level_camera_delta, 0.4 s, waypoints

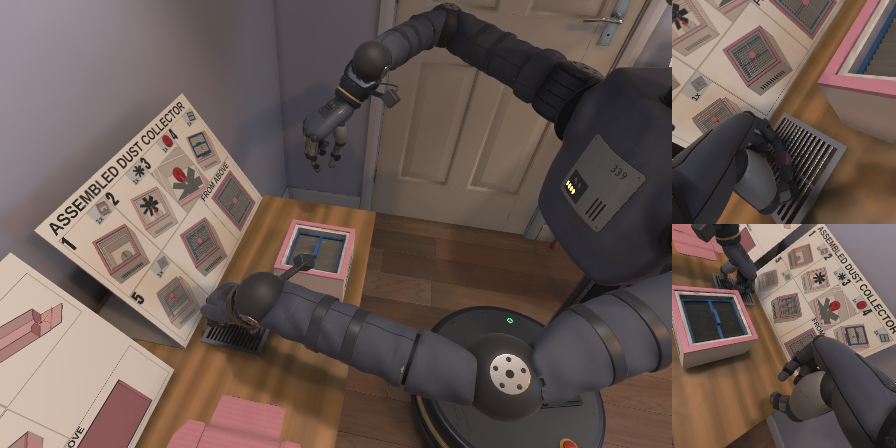R -8 480 679, 0 100 -1, -89 0 -46, 7, tips 15 31 125, 15 63 126, 6 44 75, -10 40 66, -22 39 60. L -155 638 389, 0 100 0, 76 0 -66, 8, tips 18 -30 106, 18 -62 107, 6 -44 72, -10 -40 64, -21 -39 57. Camera 1383, 2 69 72, 100 -3 0

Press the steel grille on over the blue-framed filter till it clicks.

R500500500500500500499t500500500i500500500m500500500r500500500l500500500 L507418506500499500492t501496499i501507497m500500495r500500496l501500497
